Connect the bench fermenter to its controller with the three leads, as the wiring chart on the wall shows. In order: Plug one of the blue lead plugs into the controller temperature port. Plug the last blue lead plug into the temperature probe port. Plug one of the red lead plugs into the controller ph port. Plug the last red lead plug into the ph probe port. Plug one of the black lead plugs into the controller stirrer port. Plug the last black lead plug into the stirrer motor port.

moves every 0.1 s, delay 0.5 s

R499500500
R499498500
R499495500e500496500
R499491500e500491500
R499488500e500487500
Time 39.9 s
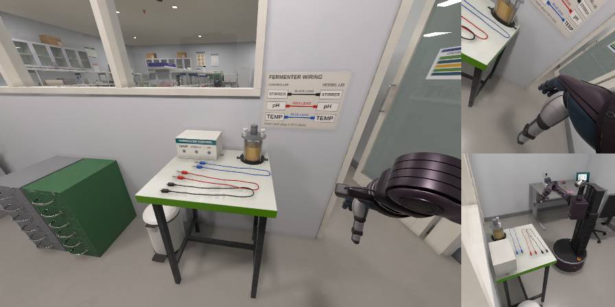C525 R572574315500600500544500590081t513490603i518589604m503589605r489590602l476588586e608533243 E526526

R499484499e500484500
R498479499e500480500
R498475500e500477500
R499473500e500475499
R499471500e500475499
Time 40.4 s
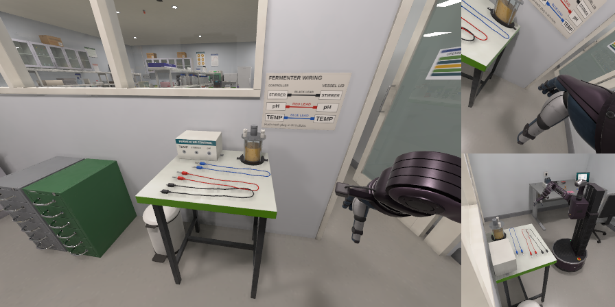C525 R572573315500600500544500590081t513490603i518589604m503589605r489590602l476588586e608533243 E526526

R499473500e500476499
R499475500e500477500
R499478500e500477499
R499478500e500478499
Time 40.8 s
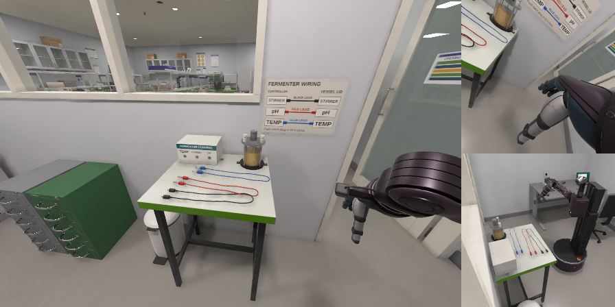C525 R572573315500600500544500590081t513490603i518589604m503589605r489590602l476588586e608533243 E526526

R498478500e500479500
R498479499e501480500
R499479499e501478500
R499477500e500477499
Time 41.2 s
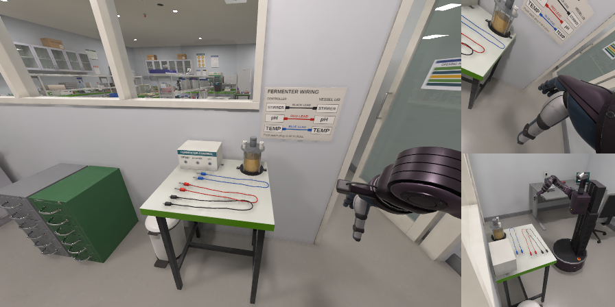C525 R572572315500600500544500590081t513490603i518589604m503589605r489590602l476588586e608533243 E526526

R499477500e500478500
R498477500e500478500
R499478500e500478500
R499478500e500478500
